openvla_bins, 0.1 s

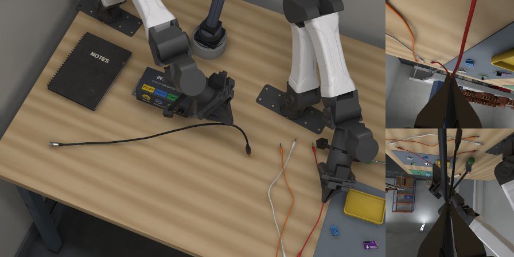R 82 -17 1461, 81 44 39, 10 -75 65, 4. L 324 171 1549, -19 95 25, 98 19 3, 3. Camera 1492, 5 -46 -89

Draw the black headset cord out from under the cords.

114 127 134 127 117 123 8 128 128 128 128 128 128 3
